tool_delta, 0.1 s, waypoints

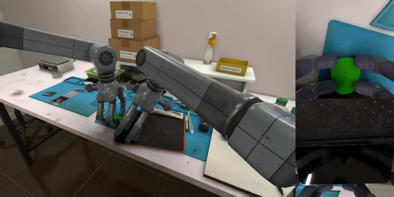R -62 388 500, -47 88 10, -22 -1 -98, 151, tips 22 -90 173, 22 90 174, -22 90 175, -22 -90 174. L -136 413 538, 6 100 -2, 21 1 98, 24, tips 22 22 155, 22 -21 155, -22 -23 157, -22 24 156. Camera 422, 0 50 87, 100 -1 0

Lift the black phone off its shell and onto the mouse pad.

R500500500500500500496t500502501i500494502m500493503r500508503 L499499502500500500486t500499498i500503499m500506497r500493498
